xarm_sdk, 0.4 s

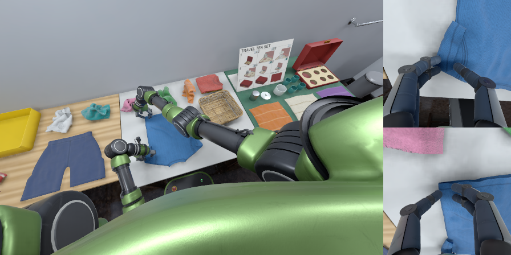R 629 164 814, 0 -1 -100, 0 -100 1, 18, tips 0 -18 145, 12 17 147, -12 17 147. L 342 188 819, 0 0 -100, 0 -100 0, 24, tips 0 21 145, 12 -20 147, -12 -20 146. Base. Camera 93 -15 1602, 42 -12 -90, -27 -96 0
right.set_servo_cartesian([629.1, 164.2, 814.2, 179.6, -0.1, 0.1])
right.set_gripper_position(120)
right.move_thumb(0.0, -18.1, 145.1)
right.move_index(11.5, 16.8, 146.7)
right.move_middle(-11.5, 16.8, 146.5)
left.set_servo_cartesian([342.3, 188.0, 819.4, 179.9, 0.1, 0.2])
left.set_gripper_position(160)
left.move_thumb(0.0, 21.0, 145.5)
left.move_index(11.5, -20.1, 146.9)
left.move_middle(-11.5, -19.6, 146.3)
base.move(0.0, 0.0, 0.0)

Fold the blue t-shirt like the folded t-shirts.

right.set_servo_cartesian([627.7, 163.1, 806.3, 179.9, 0.0, -7.1])
right.move_thumb(0.0, -18.2, 145.1)
right.move_index(11.5, 16.9, 146.8)
right.move_middle(-11.5, 16.6, 147.0)
left.set_servo_cartesian([340.2, 185.7, 811.2, 179.8, 0.2, 2.7])
left.set_gripper_position(161)
left.move_thumb(0.0, 20.6, 145.6)
left.move_index(11.5, -20.1, 147.1)
left.move_middle(-11.5, -20.3, 147.1)
base.move(0.0, -0.1, 0.0)
